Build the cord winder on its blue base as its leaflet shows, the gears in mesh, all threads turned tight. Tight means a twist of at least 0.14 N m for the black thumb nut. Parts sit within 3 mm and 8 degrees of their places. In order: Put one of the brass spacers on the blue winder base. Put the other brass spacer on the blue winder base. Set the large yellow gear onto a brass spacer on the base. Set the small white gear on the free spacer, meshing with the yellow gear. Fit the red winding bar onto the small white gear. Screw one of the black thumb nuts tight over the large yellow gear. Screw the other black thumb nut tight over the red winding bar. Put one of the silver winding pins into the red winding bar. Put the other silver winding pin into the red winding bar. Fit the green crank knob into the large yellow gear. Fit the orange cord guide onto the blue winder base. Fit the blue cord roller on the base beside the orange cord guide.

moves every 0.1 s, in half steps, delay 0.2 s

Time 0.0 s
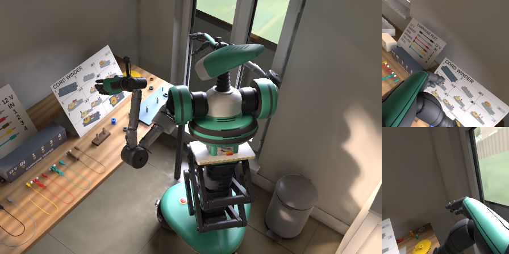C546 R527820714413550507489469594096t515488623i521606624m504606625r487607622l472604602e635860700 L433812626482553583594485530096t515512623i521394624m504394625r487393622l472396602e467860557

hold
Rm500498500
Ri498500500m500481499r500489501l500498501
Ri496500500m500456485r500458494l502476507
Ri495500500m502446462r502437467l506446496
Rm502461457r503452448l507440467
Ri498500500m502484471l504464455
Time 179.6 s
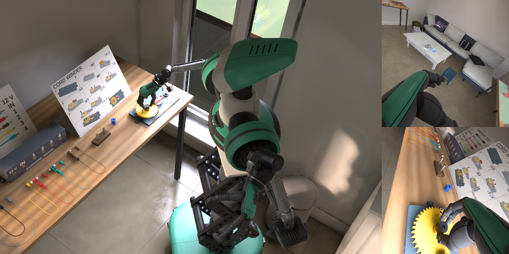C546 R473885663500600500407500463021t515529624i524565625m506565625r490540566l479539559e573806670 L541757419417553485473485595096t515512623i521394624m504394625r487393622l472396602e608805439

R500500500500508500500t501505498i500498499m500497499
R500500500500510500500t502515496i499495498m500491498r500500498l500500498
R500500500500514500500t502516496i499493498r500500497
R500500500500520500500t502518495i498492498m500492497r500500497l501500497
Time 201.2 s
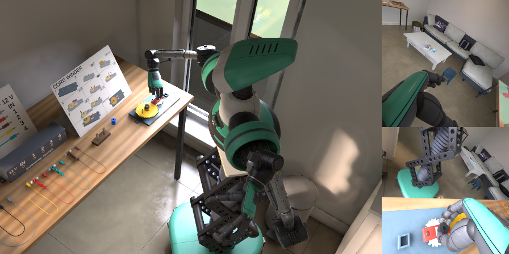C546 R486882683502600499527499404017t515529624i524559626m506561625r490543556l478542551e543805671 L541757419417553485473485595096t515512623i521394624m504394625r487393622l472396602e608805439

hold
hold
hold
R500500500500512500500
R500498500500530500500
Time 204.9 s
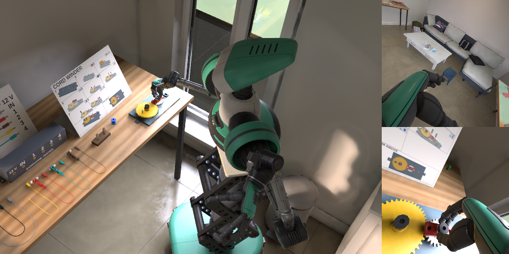C546 R483883681497600501442497581017t515528624i524558626m507561625r490543556l478542551e581837634 L541757419417553485473485595096t515512623i521394624m504394625r487393622l472396602e608805439

R501500502500528500500
R501500502500552500500e459522478
R499500503500568500500e447520488
R499500504500578500500
R501500502498580501500e422522482
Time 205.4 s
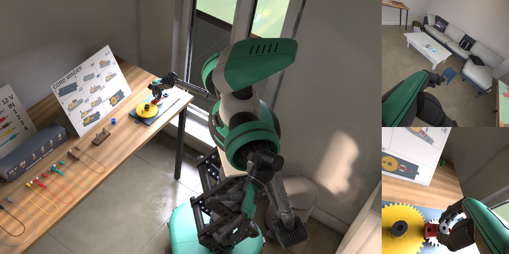C546 R483883682497600502463497593017t515528624i524558626m507561625r490543556l478542551e575840630 L541757418417553485473485595096t515512623i521394624m504394625r487393622l472396602e608805439

R501500502497580499500t504518495i498493497e420516487
R501500502499580498500
R501500502499582498500
R503500501499582498500
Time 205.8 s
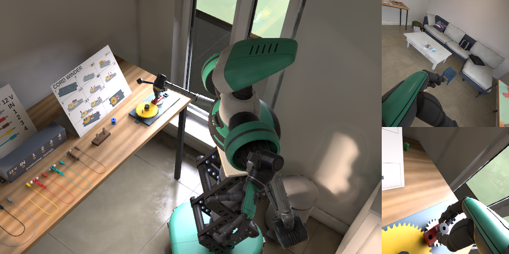C546 R483883683498600503518498598017t516528624i524558625m507561625r490543556l478542551e559844626 L541757419417553485473485595096t515512623i521394624m504394625r487393622l472396602e608805439

R503500501499568498500
R503500501499548498500e447492499
R501500502500526500500
hold
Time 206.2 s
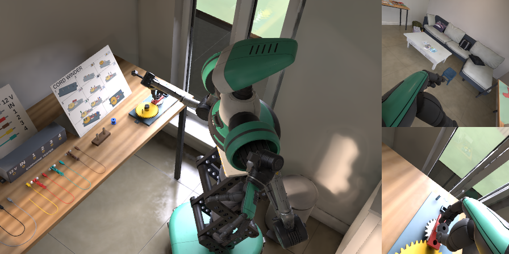C546 R484882683500600503564497577017t516528624i524559625m507561625r490543556l478542551e544844623 L541757418417553485473485595096t515512623i521394624m504394625r487393622l472396602e608805439

hold
R500500500
hold
R500500500498498501500t501509498i499496499m500496499
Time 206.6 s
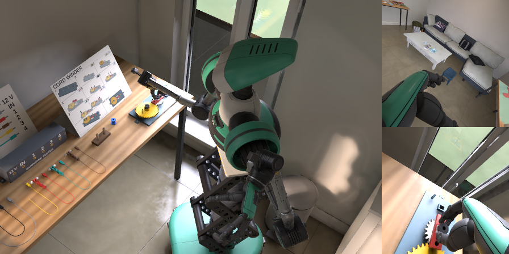C546 R484882683500600504569497572017t516528624i524559625m507561625r490543556l478542551e542843623 L541757418417553485473485595096t515512623i521394624m504394625r487393622l472396602e608805439

R499498498496496499500t500499500i500499500m500499500
R499494498494488500500i500501500m500501500
R497490499496474501500t500499500i500501500m500502500
R499486498500446500500t500498500i500501499m500502499
R499486498502412499500t500497499i500502499m500502499e597502520
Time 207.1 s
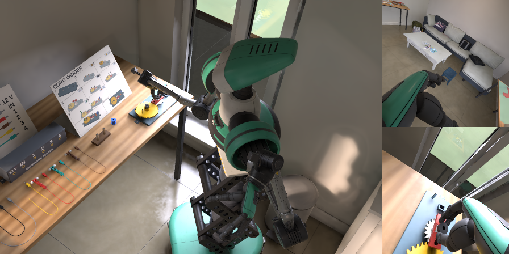C546 R484881683500600500563500578021t517526625i524561626m507563626r490543556l478542551e544844623 L541757419417553485473485595096t515512623i521394624m504394625r487393622l472396602e608805439

R501490497500390500500t499496500i500508499m500506499r500498504l500499503e623494533
R501494497500382500500t499499500i499508500m500505500e632478540
R501498497501380502500t499501500i499505500m500503500r500498507l501498506
R500498500501378502500l500500503
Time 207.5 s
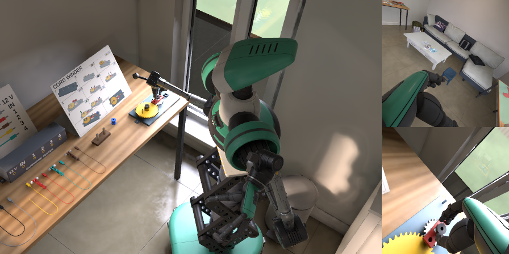C546 R484880682501600500509500600029t516523624i524566625m507568625r490542558l478541553e566842629 L541757418417553485473485595096t515512623i521394624m504394625r487393622l472396602e608805439

R502500499501378502500l500500503
R502498499503380501500r500500502
R502498499501384502500r500500502
R503496501501392502500l501500501
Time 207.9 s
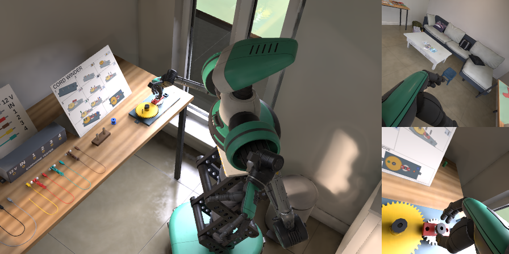C546 R484881681501600501431500573030t515524624i523569625m507569625r490540564l478540557e586830643 L541757419416553485473485595096t515512623i521394624m504394625r487393622l472396602e608805439

R501498504499398503500r500500501
R502498506500404500500e480410580
R500498506500408500500l500499501
R502498506500404500500e450508521
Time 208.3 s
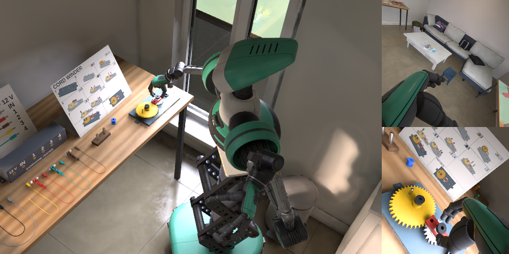C546 R485881681501600501400501498030t515525624i523569625m507569625r490540565l479540558e587808662 L541757419416553485473485595096t515512623i521394624m504394625r487393622l472396602e608805439

R501498504497392499500
R499498503497382499500
R497496503500378500500
R497498503500378500500
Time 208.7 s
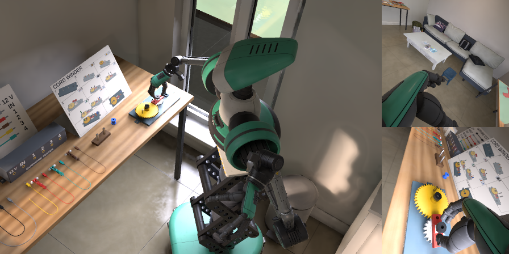C546 R486881681500600501420501440030t515525624i523569625m507569625r490540566l479539559e575809667 L541757418416553485473485595096t515512623i521394624m504394625r487393622l472396602e608805439

R496498501499378498500e375466531
R497496503499378498500
R500494506501378497500
R500494506501386497500
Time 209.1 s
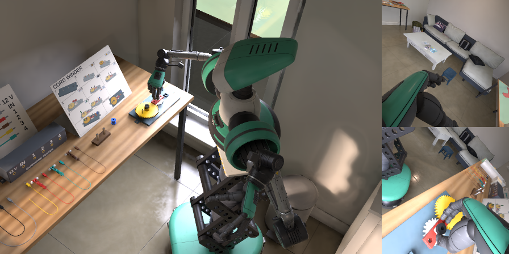C546 R486881682499600501492501400030t515525624i523569625m507569625r490540566l479539559e551804672 L541757419417553485473485595096t515512623i521394624m504394625r487393622l472396602e608805439

R500494506501398497500
R499498504499418498500
R499504503501440497500
R500510500502462499500
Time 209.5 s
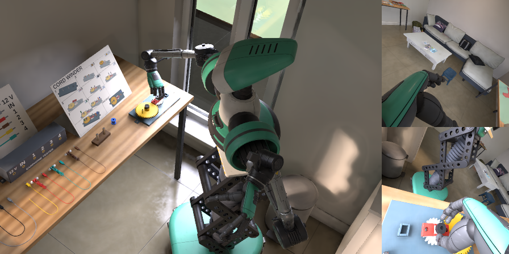C546 R486880684499600500566501425030t515525624i523569625m507569625r490540566l479539559e538803670 L541757419417553485473485595096t515512623i521394624m504394625r487393622l472396602e608805439

R500512500
R500510500500496500500
hold
hold
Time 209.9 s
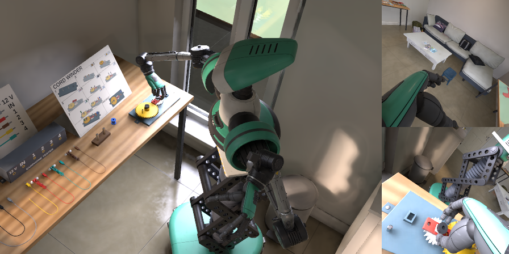C546 R486882684499600501578501437030t515525624i523569625m507569625r490540566l479539559e535805669 L541757419417553485473485595096t515512623i521394624m504394625r487393622l472396602e608805439

hold
Rt500504500i500496500m500495500
R500500500500502500500
R500500500500504500500t500504500i500496500m500495500
R500500500500506500500t500503500i500496500
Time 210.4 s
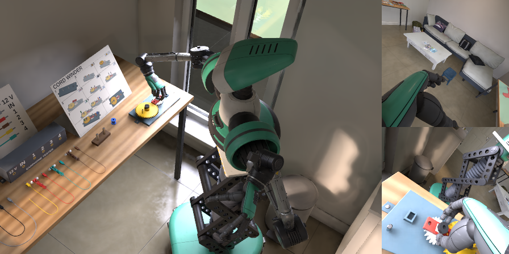C546 R486882684500600501578501437024t515527624i523566625m507566625r490540566l479539559e535805669 L541757419417553485473485595096t515512623i521394624m504394625r487393622l472396602e608805439

R500500500500508500500t499499500i500496500m499500500
R500500500500508500500i500496500
R500500500500510500500t500504499i500499500m500497499
R500500500500514500500t501511498i500497499m500494498r500500498l500500498
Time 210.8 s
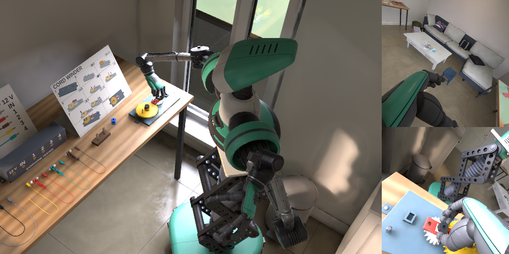C546 R486882684500600501574501433022t515527624i524563625m506565626r490540566l479539559e536805669 L541757419416553485473485595096t515512623i521394624m504394625r487393622l472396602e608805439

R500500500500520500500t501510498r500500497l501500497
R499500498500528500500t501510498i499496499m500494498
R499500498500546500500t501510497i499496498r500500497l501501498
R499500498498564501500t501511497i499495498m499493497r500500497l500500498
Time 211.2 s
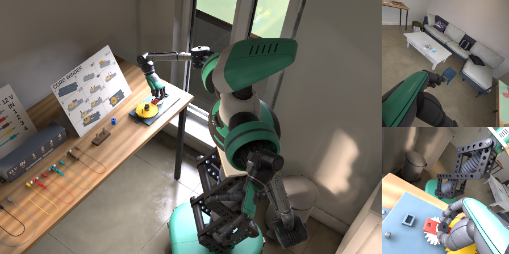C546 R486882684500600501567501426018t515530624i524562625m506564625r491540563l479539557e537805669 L541757419417553485473485595096t515512623i521394624m504394625r487393622l472396602e608805439

R501500497498590501500m499493498l500500498
R501500497498610501500i499495499r499500497l500500498
R501500497500622500500e605494511
R499500498500624500500t501513497i499495499m500493498r500501497l500501498
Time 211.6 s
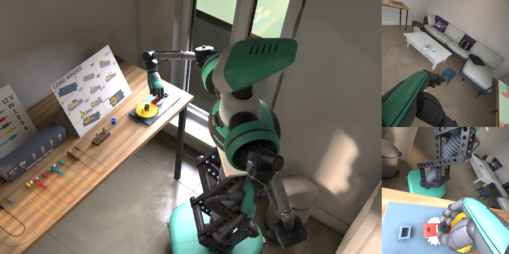C546 R486882683500600501513501401018t515530624i524562625m506563625r490540560l479540554e547805672 L541757419416553485473485595096t515512623i521394624m504394625r487393622l472396602e608805439

R500500500501624502500t501515496i499494498m500492497
R500500500499622503500t502517495i499494498m500491497l500501498
R500500500499618503500r499501499l500501499
R498500501499614503500i499493498m499490496e593520456
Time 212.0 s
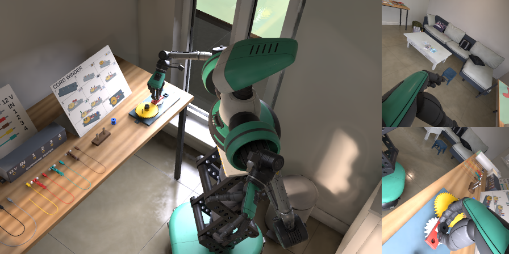C546 R486883681501600501434501425017t515531624i523562625m506564626r490541557l478541552e570806670 L542757418416553485473485595096t515512623i521394624m504394625r487393622l472396602e608805439

R498500501501608504500t501516495r500501499e578548436
R497500499501602504500e558562428
R497500499499600503500
R498500501498602501500e514578415
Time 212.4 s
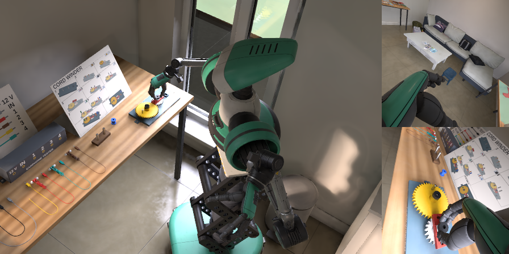C546 R485884681500600501402500482017t516531624i524562625m506564626r490542556l478541551e586814659 L541757418417553485473485595096t515512623i521394624m504394625r487393622l472396602e608805439

R498502501498606501500
R499502503500614500500
R499502503500620500500e432590398
R499502503499622498500e413568424
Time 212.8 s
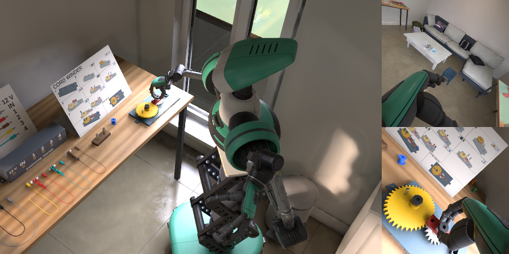C546 R484884681499600500414500551017t515531624i524562625m506564626r490542556l478541551e586832640 L541757419417553485473485595096t515512623i521394624m504394625r487393622l472396602e608805439

R499500504499622498500e405544462
R499500504499624498500e390534474
R500500506499622498500
R501500504499608496500
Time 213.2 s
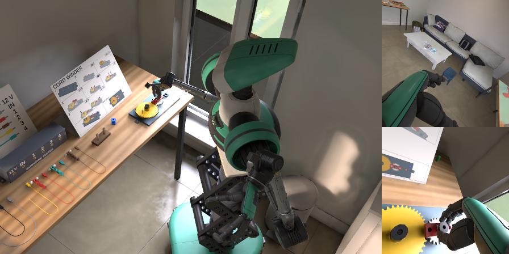C546 R483883681499600500482500598017t515531624i524562625m506563626r490542556l478541551e568842628 L541757418417553485473485595096t515512623i521394624m504394625r487393622l472396602e608805439

R501500502499592496500
R503500501499570496500
R502500499499550498500t501511497i499497499m500494497r499501500
R502500499499526498500
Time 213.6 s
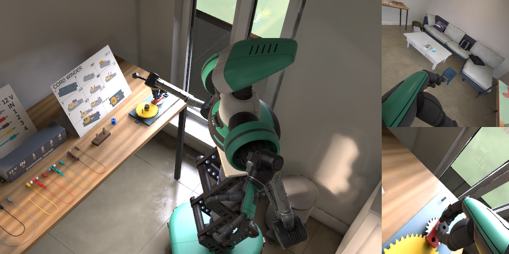C546 R483882682499600501551500586017t515530624i524561625m506563625r490542556l478541551e547844622 L541757419417553485473485595096t515512623i521394624m504394625r487393622l472396602e608805439

hold
Rt501512496m500492497
Rt501514496i499495498
Rt501516495i499494498m500491497
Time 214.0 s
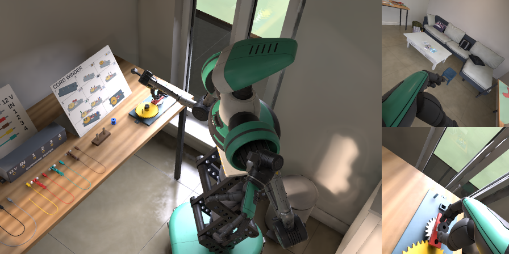C546 R483882683500600501565500576018t515530624i523562625m506563625r490543556l478541551e543844622 L541757419417553485473485595096t515512623i521394624m504394625r487393622l472396602e608805439

Rt500508498i500497499m500495498
R502498499500496500500t500499500i500500501m499500500
R502494499500486500500i500501500m500501500
R500490500500472500500t500499500i500502500m500502500e533502510
R500488500500446500500t500498500i500502500m500502500e563502517
R500486500502414499500t499498500i500503500m500503500e596498523
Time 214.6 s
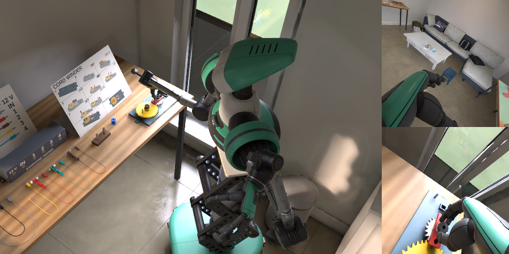C546 R483882682500600501558500582021t516528624i524564625m506565625r490543556l478541551e546844622 L541757419417553485473485595096t515512623i521394624m504394625r487393622l472396602e608805439

R502490499502392499500t499497500m500503500e620490530
R502494499500382500500t500498500i500503500r500499504l500499503e627476540
R501498497500380500500t500499500
R499498498501380502500i500502500r501497504l501497504
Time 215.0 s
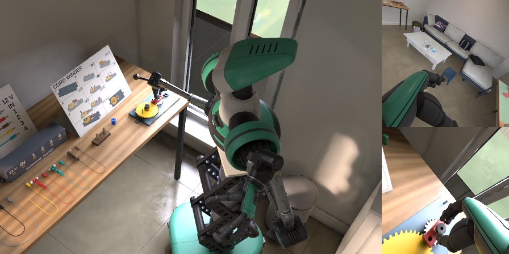C546 R484880682501600501504499600027t515525624i524566625m506568625r490543556l478541551e567842629 L541757418416553485473485595096t515512623i521394624m504394625r487393622l472396602e608805439

R499498498501380502500r500499505l501499504
R502498499501380502500r500499505l501500504e584406594
R502498499501384502500r500501503
R501496502501392502500r500500502l500500502
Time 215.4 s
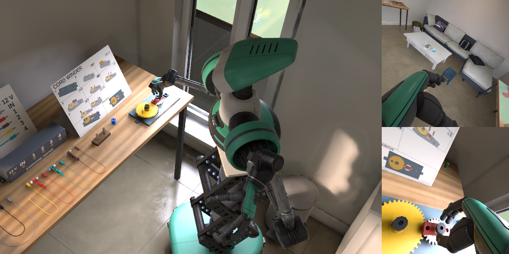C546 R484881681501600501429500570029t515525624i524569625m506569625r490540563l479539557e586829643 L541757419417553485473485595096t515512623i521394624m504394625r487393622l472396602e608805439

R501496502499400503500e499396593
R499498504498406501500
R499498504500408500500e463462546
R499498504500402500500
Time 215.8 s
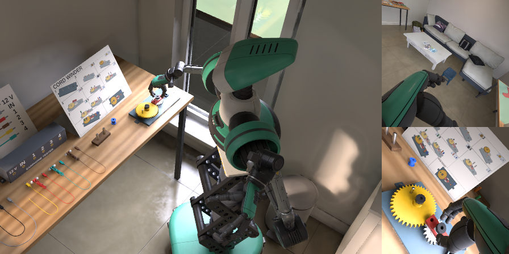C546 R485882681501600501400501496029t515525624i524569625m506569625r490540566l478539559e587809662 L541757419416553485473485595096t515512623i521394624m504394625r487393622l472396602e608805439

R501498502498392501500
R499498503498384501500
R499498503498380501500
R497498503500380500500
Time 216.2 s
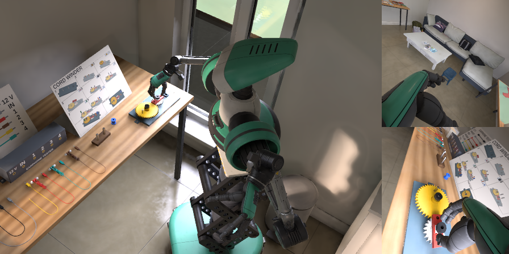C546 R486881681500600501421501438029t515525624i524569625m506569625r490540566l478539559e574808668 L541757419416553485473485595096t515512623i521394624m504394625r487393622l472396602e608805439

R496496501499380498500
R497496503501380497500
R497494505502380499500
R499496504502386499500
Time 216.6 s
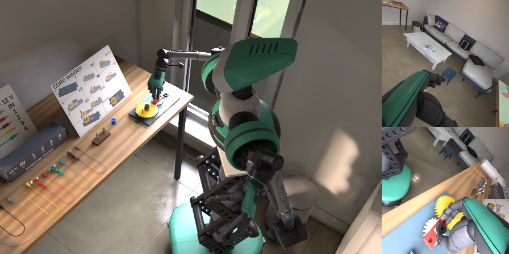C546 R486881682499600501502501400029t515525624i524569625m506569625r490540566l478539559e551804672 L541757419417553485473485595096t515512623i521394624m504394625r487393622l472396602e608805439

R499496504501398497500
R499498503501418497500
R499504503501438497500
R500510500500462500500
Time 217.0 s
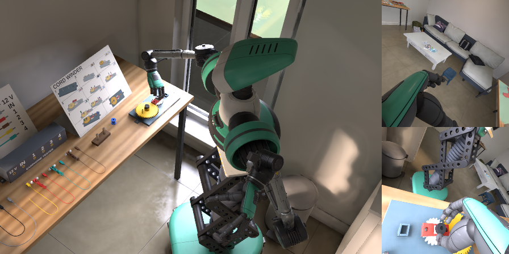C546 R486880684499600501566501425029t515525624i524569625m506569625r490540566l478539559e538804670 L541757419417553485473485595096t515512623i521394624m504394625r487393622l472396602e608805439

R500512500500482500500
R500510500
hold
hold
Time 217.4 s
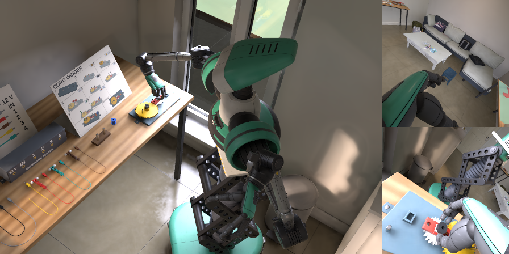C546 R486882684500600500578500438029t515525624i524569625m506569625r490540566l478539559e535805669 L541757419417553485473485595096t515512623i521394624m504394625r487393622l472396602e608805439

hold
R500500500500502500500t500505500i500495500m500495500
hold
R500500500500504500500t500505500i500495500m500495500
R500500500500506500500t500499500i500495500m500494500
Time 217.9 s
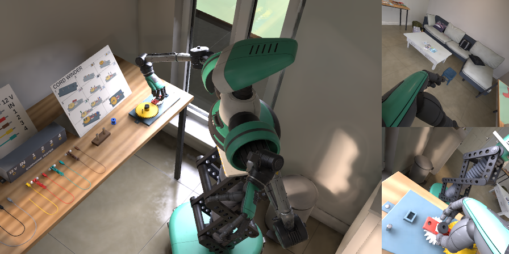C546 R486882684500600501578500437024t515527624i524566625m506566626r490540566l478539559e535805668 L541757419417553485473485595096t515512623i521394624m504394625r487393622l472396602e608805439

R500500500500508500500t500499500i500495500m500499500
R500500500500508500500t500504499i500499499m500498498
R498500501500510500500t501511497i499496498m500495497r500500498l501500499
R498500501500514500500t501516496i499494498m500492497r500500497l501500497
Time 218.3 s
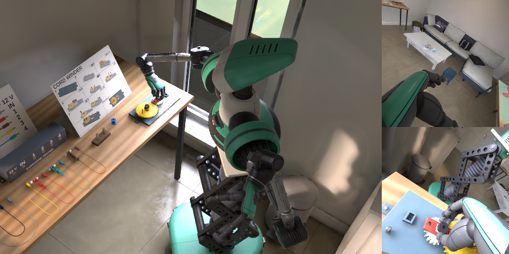C546 R486882684500600501575501433020t515528624i524562626m506564626r490540566l478539559e536805668 L541757418416553485473485595096t515512623i521394624m504394625r487393622l472396602e608805439

R500498500500520500500t501512497r500500497
R500498500500528500500t501510497r500500497l501500497
R500500500500546500500r500500497
R499500498500566500500r500500497l500500498
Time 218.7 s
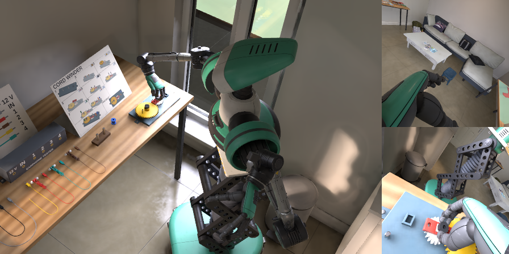C546 R486882684500600501565501424017t515530624i524561625m507564626r490540562l479539556e537805669 L541757419417553485473485595096t515512623i521394624m504394625r487393622l472396602e608805439

R501500497498590501500r500500497l500500498e556490517
R502500499498610501500
R500500500498620501500t501512497i499496498m499494497r500501498l500501498
R500500500501624502500t501513496i499495498m499493497r500501498
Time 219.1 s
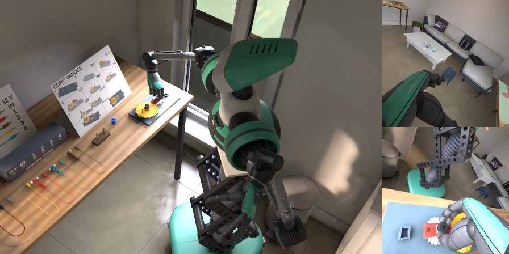C546 R486883683500600501523501403018t515529624i524561625m507563625r490540559l479539554e547804672 L541757419417553485473485595096t515512623i521394624m504394625r487393622l472396602e608805439

R500498500501624502500t502515496m499492497
R501498502501624502500t502517495i498494498r500501499l500501499e622510474
R500498500499618503500i498493498m500491497
R500498500499614503500t501515496m500490496r499501499l500501499e595520456
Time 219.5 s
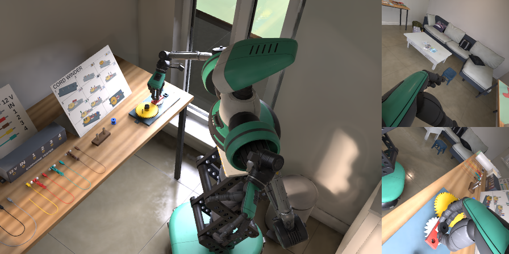C546 R486883682501600501442501418017t515530624i524561625m506563625r490541557l479540552e570806670 L542757419416553485473485595096t515512623i521394624m504394625r487393622l472396602e608805439

R499500498499608504500r499501499e577554434
R497500499501602502500e558566426
R497500499501600502500
R497500499501602502500e516578415
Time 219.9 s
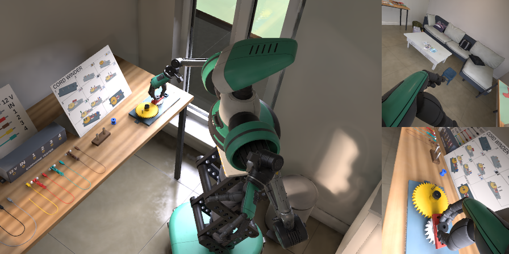C546 R485884681500600500400500491017t516531624i524562625m507564626r490542556l478542551e586814659 L541757419417553485473485595096t515512623i521394624m504394625r487393622l472396602e608805439

R498500501499606503500
R499500503498614501500
R499500503499620498500e432592396
R499500503499622498500e413570422
